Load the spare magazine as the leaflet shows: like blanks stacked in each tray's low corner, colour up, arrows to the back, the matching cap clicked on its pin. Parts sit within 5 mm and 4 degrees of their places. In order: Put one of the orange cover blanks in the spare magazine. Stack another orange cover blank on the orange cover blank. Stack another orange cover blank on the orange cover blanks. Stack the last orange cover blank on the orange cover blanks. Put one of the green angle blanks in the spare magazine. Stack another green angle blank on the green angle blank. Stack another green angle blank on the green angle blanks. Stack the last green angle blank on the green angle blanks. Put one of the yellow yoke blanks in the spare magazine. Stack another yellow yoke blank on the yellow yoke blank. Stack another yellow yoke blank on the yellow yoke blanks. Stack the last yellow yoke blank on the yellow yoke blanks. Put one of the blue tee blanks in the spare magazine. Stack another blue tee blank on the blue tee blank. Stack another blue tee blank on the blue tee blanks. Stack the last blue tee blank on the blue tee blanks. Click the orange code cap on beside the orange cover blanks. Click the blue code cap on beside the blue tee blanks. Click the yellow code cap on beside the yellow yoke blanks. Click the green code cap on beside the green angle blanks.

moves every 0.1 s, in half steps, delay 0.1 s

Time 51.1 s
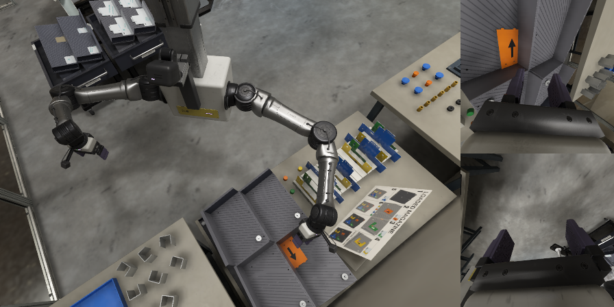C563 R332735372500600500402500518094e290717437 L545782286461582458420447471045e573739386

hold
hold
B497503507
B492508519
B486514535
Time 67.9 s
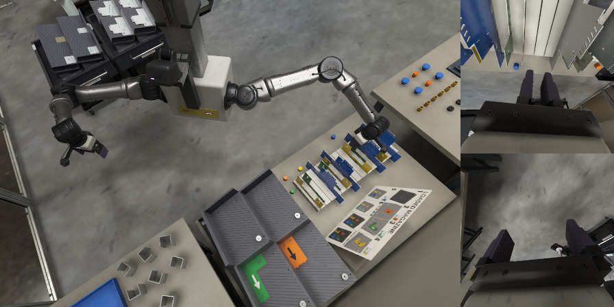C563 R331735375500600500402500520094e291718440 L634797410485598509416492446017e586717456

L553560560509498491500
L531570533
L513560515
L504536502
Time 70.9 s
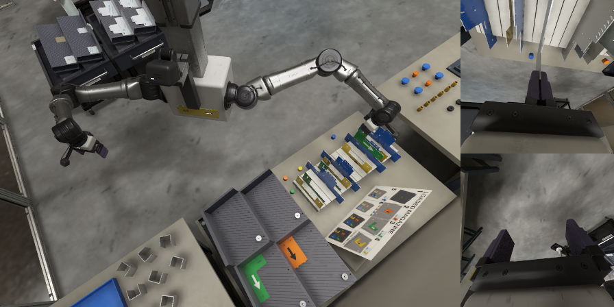C563 R331735375500600500402500520094e291718440 L637779414487599511417495444001e583710460

L420494411489504511500
L418504409487504513500
L416504409487504513500
L418506409487502513500
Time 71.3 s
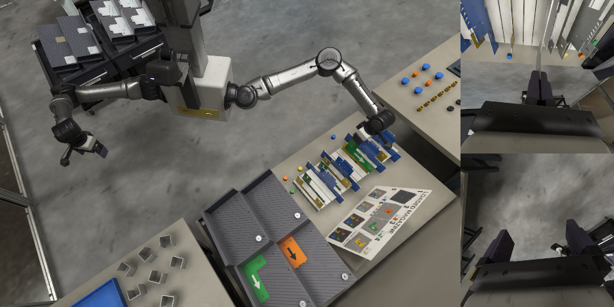C563 R331735375500600500402500520094e291718440 L619775394478598503417483447001e584709457

L418506409487504513500
L418506411487504513500
L418504411487504511500
L418504411489502511500
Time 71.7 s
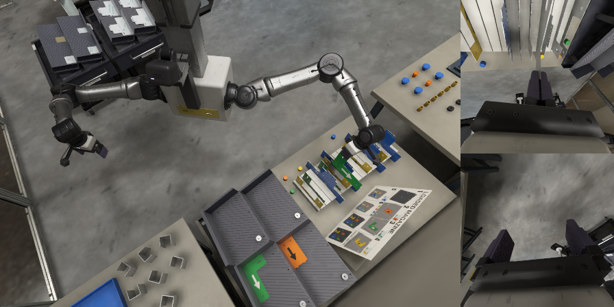C563 R331735375500600500402500520094e291718440 L604776378471596497417473451001e585712452

L418504409489502513500
L420504409487504513500
L420504411487504511500
L418504413487504511500
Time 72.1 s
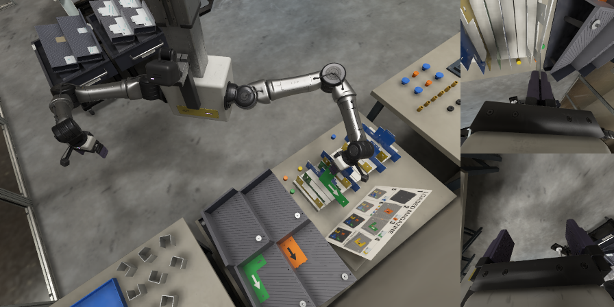C563 R331735375500600500402500520094e291718440 L587777360463592490419463455001e588718442

L418504411487504511500
L418504411489504513500
L420502411489502513500
L420504411487502511500
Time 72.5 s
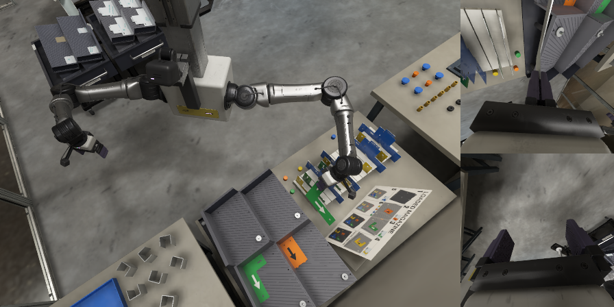C563 R331735375500600500402500520094e291718440 L569778339454588484421452461001e588727426

L418504411487502511500
L418502411487504511500
L418502411487504511500
L420502411487504511500
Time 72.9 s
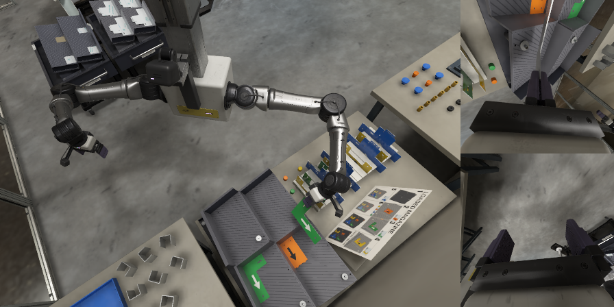C563 R331735375500600500402500520094e291718440 L552779321448582477425443468001e585736410

L418504413487502513500
L418502413487502513500e463536419
L418504411489504511500e457530421
L420504411489504511500
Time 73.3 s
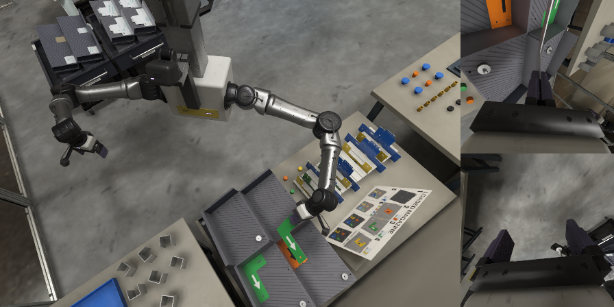C563 R331735375500600500402500520094e291718440 L537780305441576473429435473001e580743398

L420510413487502511500
L422524416489502509500
L425542424491502507500
L432564434493502507500
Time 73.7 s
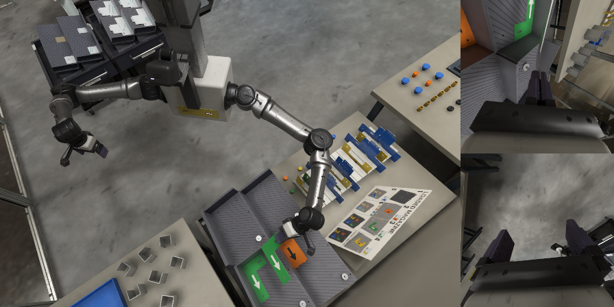C563 R331735375500600500402500520094e291718440 L521782287435569469433428480001e569750381

L439582445
L448594456
L457594466498500500500
L468582473
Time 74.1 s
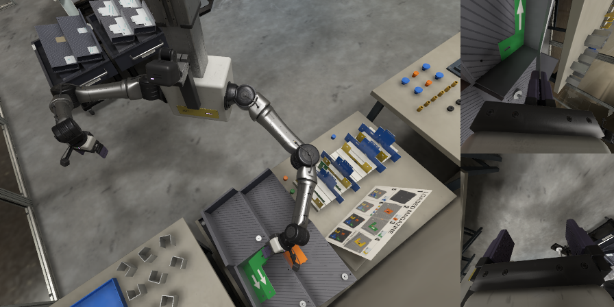C563 R331735375500600500402500520094e291718440 L508797275432566468435426483001e555759370

L478562480
L489532489e479508490
hold
L504500500
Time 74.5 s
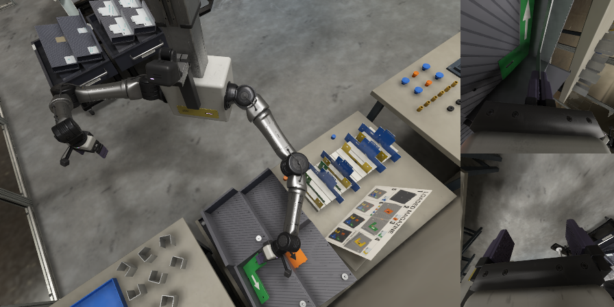C563 R331735375500600500402500520094e291718440 L502810271432566468435425483001e546765365

hold
L502502500
L500514500
L498530502498500500500
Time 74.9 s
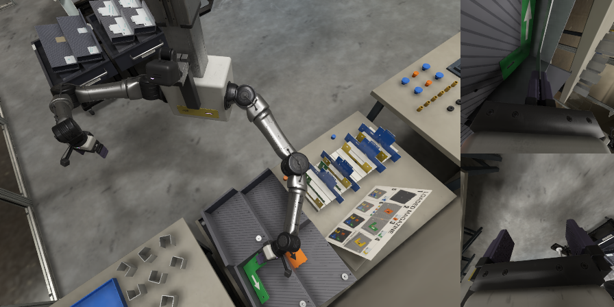C563 R331735375500600500402500520094e291718440 L503811271432566467435426483001e546765365

L496540502
L496538502498500500529
L498522500
L500508500
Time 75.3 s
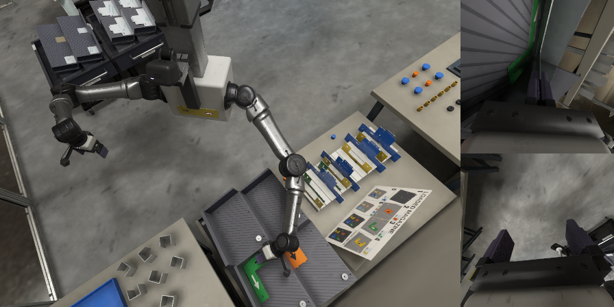C563 R331735375500600500402500520094e291718440 L502818271432566467435425484001e544769365

hold
hold
hold
hold
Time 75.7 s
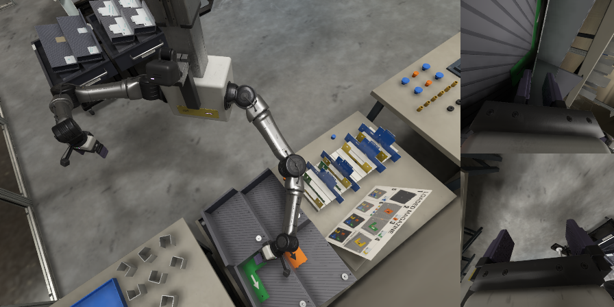C563 R331735375500600500402500520094e291718440 L502819271432566467435425484030e544769365

hold
hold
hold
L519490510
L538476523500500500487
